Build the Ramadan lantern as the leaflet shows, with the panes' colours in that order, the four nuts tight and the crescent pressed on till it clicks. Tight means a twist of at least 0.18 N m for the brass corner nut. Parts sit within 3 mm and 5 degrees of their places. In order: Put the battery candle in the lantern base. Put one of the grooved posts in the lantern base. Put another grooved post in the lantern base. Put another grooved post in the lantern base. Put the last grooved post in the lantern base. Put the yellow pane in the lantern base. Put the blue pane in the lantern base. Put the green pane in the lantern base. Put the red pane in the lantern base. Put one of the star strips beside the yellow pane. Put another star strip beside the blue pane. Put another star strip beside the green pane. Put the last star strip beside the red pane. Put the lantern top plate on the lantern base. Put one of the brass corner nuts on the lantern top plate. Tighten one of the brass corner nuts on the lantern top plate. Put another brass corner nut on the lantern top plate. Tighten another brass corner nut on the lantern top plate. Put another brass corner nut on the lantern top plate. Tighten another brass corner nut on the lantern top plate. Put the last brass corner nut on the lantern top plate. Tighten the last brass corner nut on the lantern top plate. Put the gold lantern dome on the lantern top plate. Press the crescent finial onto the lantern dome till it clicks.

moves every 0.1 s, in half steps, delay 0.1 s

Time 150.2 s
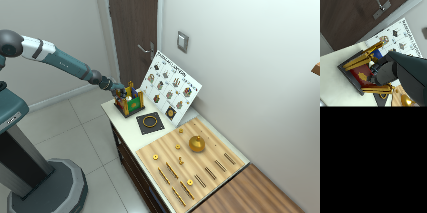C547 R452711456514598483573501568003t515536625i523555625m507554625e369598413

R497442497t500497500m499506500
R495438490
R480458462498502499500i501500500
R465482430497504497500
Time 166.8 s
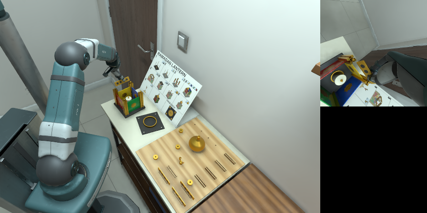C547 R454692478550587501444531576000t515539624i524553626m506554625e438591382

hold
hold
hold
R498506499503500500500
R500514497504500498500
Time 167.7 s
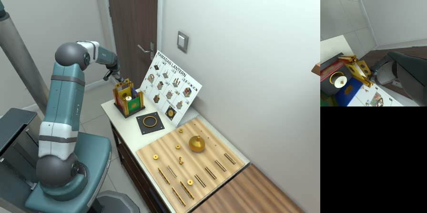C547 R454696478550586505443528577000t515539624i524553626m506554625e438592382

R497506497t500507498m500498499
R495504496
R497502497497500500500
R499504502493500502500
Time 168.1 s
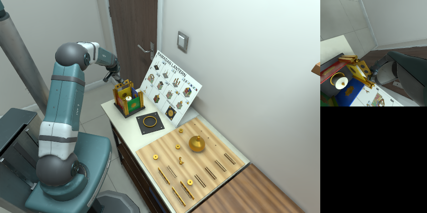C547 R453697478550586505443528577000t514539624i524553626m506554625e438592383

R500508503489500501500
R502510504487500502500
R502506501492500501500
hold
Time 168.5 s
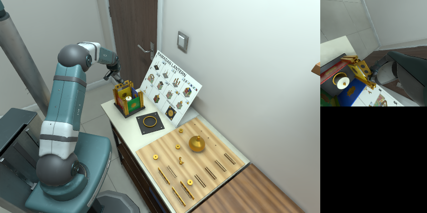C547 R454698478549587499443534575000t514539624i524553626m506554625e438595385

R500500500
hold
R500502500
R505504494
R509508489
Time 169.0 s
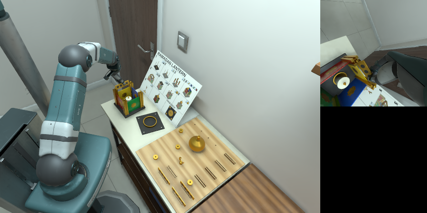C547 R454698478549587498443534575000t514539624i524553626m506554625e438595385

R508516491497500500500t502508497i499495498m500496498
R504522495t502507498m500498499
R503526497t502509497
R501520498500500500500t501511497i499493498m500499500
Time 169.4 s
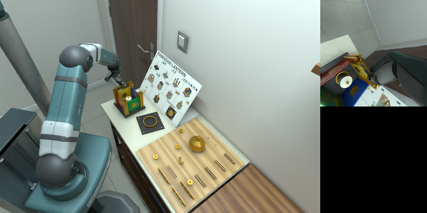C547 R455701477550587497443535575000t515538624i524554626m506553624e439596386

R501510498
hold
R500502500m500498499
hold
Rt500508497i498495498m500499500
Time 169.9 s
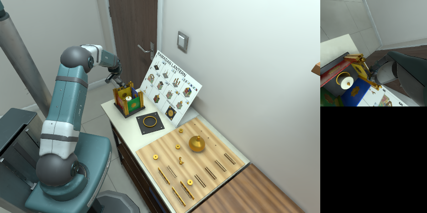C547 R455703477550587498443535575000t515539625i525554627m506553624e439597386

Rt500503499i499498499
R501500498t500499500i500501500m500501500
R501498498t500497500i500504500m500504500
R501492498t500495500i500506500m500506500
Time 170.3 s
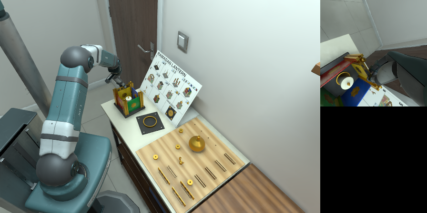C547 R455703477550587497443535575002t515537625i525555627m506553624e439597386

R500476500t500492500i500512500m500509501
R501462496t500495500i499507499m500506501
R510454482502506501500t500498499i499503499
R524460466506512502500i499498499m500501500
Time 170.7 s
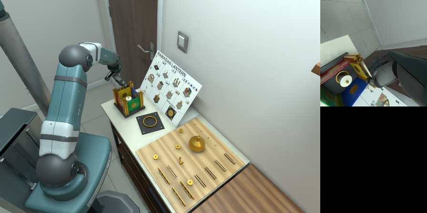C547 R455698476550587497443535575018t515530625i524564626m506562625e439595385

R543482442509520505500t500501500
R555508424509526505500
R560524415510530506500
R563528412510532506500
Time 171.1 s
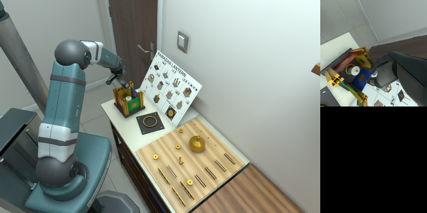C547 R464696464546589496454528584016t515531625i524563625m506562625e441586377

R564526410510534506500
R563526412510534506500
R565526413512534505500
R566526412512534505500
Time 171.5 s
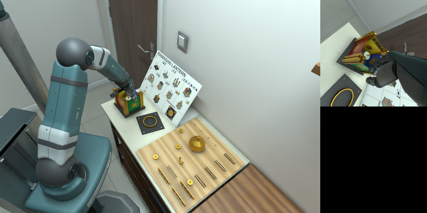C547 R475702446540591493474519595016t515531625i524562625m506562625e447581370

R566524412512534505500
R564526410512536505500
R566526412515536505500
R566528412515538505500
